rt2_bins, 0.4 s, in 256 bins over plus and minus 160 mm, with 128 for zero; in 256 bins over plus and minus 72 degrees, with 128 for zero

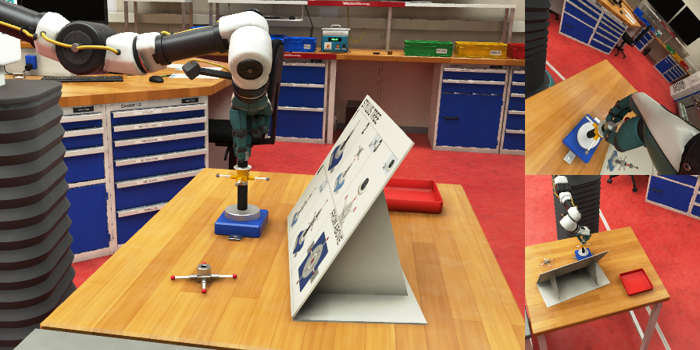R 600 -262 156, 0 0 -100, 0 100 0, 13, tips 15 34 124, 23 61 124, 5 63 125, -10 43 56, -22 42 51. Base. Camera 619 -1398 437, 2 96 -28, 100 -1 2

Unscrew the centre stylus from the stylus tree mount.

0 128 128 128 128 128 120 219 129 108 135 129 138 131 128 138 132 128 128 128 128 128 128 128 128 128
